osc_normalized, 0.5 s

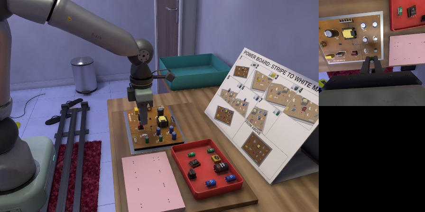R 471 9 113, 0 0 -100, 0 -100 0, 12. Base. Camera 381 -693 561, 17 85 -49, 98 -21 -1

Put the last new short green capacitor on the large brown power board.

[0.028, 0.117, -0.117, 0.000, 0.000, 0.000, 0.80, 0.000, 0.000, 0.000]
